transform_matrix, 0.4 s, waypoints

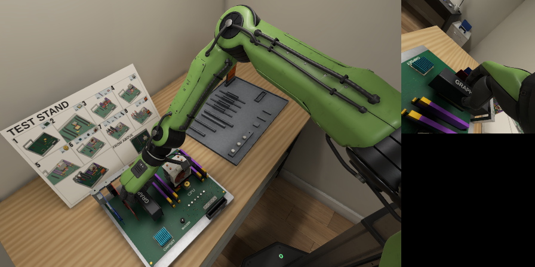R 438 -459 90, 14 -13 -98, 94 34 9, 26, tips 14 26 123, 24 67 126, 6 67 125, -10 43 56. Base. Camera 390 -117 730, -25 -57 -78, -91 41 0
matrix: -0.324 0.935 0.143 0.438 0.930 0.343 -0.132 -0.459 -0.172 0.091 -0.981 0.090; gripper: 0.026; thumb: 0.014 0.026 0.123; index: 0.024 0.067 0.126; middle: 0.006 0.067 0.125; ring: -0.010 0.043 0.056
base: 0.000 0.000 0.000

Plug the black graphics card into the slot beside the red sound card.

matrix: -0.327 0.935 0.137 0.437 0.929 0.345 -0.132 -0.458 -0.170 0.084 -0.982 0.084; gripper: 0.011; thumb: 0.017 0.050 0.116; index: 0.023 0.054 0.122; middle: 0.006 0.057 0.121
